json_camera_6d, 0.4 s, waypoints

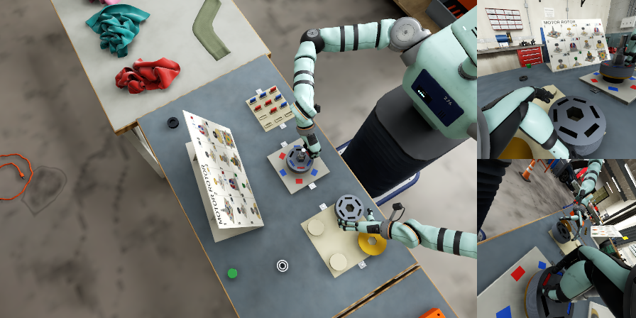R 263 -24 1262, -6 38 92, 50 81 -30, 16, tips 13 19 104, 13 58 106, 6 38 53. L 417 204 1219, -19 -30 93, 94 -34 8, 81, tips 13 19 99, 18 -98 99, 3 -98 100. Base. Camera 1279, -4 -34 -94
{"right": {"position": [0.263, -0.024, 1.262], "rotation": [0.866, -0.438, 0.241, 0.496, 0.814, -0.303], "gripper": 0.016, "thumb": [0.013, 0.019, 0.104], "index": [0.013, 0.058, 0.106], "middle": [0.006, 0.038, 0.053]}, "left": {"position": [0.417, 0.204, 1.219], "rotation": [-0.288, -0.892, -0.349, 0.938, -0.336, 0.084], "gripper": 0.081, "thumb": [0.013, 0.019, 0.099], "index": [0.018, -0.098, 0.099], "middle": [0.003, -0.098, 0.100]}, "base": [0.000, 0.000, 0.000]}

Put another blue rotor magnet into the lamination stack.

{"right": {"position": [0.263, -0.051, 1.259], "rotation": [0.928, -0.323, 0.185, 0.368, 0.870, -0.327], "gripper": 0.022, "thumb": [0.013, 0.016, 0.104], "index": [0.013, 0.063, 0.106], "middle": [0.006, 0.037, 0.060]}, "left": {"position": [0.417, 0.204, 1.219], "rotation": [-0.293, -0.890, -0.351, 0.936, -0.342, 0.085], "gripper": 0.081, "thumb": [0.013, 0.020, 0.099], "index": [0.018, -0.098, 0.099], "middle": [0.003, -0.099, 0.100]}, "base": [0.000, 0.000, 0.000]}
